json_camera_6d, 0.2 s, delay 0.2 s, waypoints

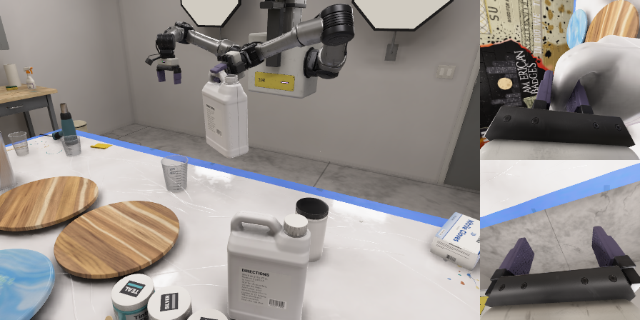R -338 -383 1491, -1 91 41, -83 -23 50, 94. L -82 -303 1108, -75 53 -39, 25 78 58, 24. Base. Camera 691, 1 -91 -41
{"right": {"position": [-0.338, -0.383, 1.491], "rotation": [-0.556, 0.336, -0.760, -0.831, -0.234, 0.504], "gripper": 0.094}, "left": {"position": [-0.082, -0.303, 1.108], "rotation": [-0.612, -0.334, 0.717, 0.251, 0.778, 0.576], "gripper": 0.024}, "base": [0.000, 0.000, 0.000]}

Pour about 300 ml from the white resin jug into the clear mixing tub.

{"right": {"position": [-0.343, -0.379, 1.490], "rotation": [-0.556, 0.342, -0.758, -0.831, -0.203, 0.518], "gripper": 0.054}, "left": {"position": [-0.082, -0.312, 1.111], "rotation": [-0.609, -0.320, 0.726, 0.263, 0.782, 0.565], "gripper": 0.000}, "base": [0.000, 0.000, -0.001]}
